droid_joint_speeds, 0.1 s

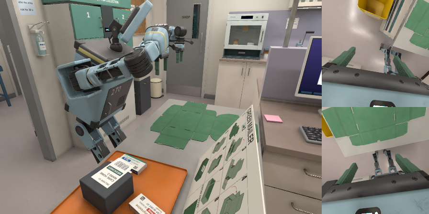R joints 130 3 -68 95 109 -111 98, 363 43 268, 0 0 -100, 0 -100 0, 110. L joints 44 111 2 111 120 -100 27, 336 467 254, 1 -7 -100, 8 -99 7, 110. Torso joints 427. Base. Camera 767 -943 506, -35 85 -40, 92 38 -1

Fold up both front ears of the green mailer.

[-0.02, 0.01, -0.01, 0.02, -0.01, 0.01, 0.00, 0.00, 0.58, -0.32, -0.61, 0.10, -0.14, 0.06, 0.28, 0.00, 0.005, 0.000, 0.000, 0.00]
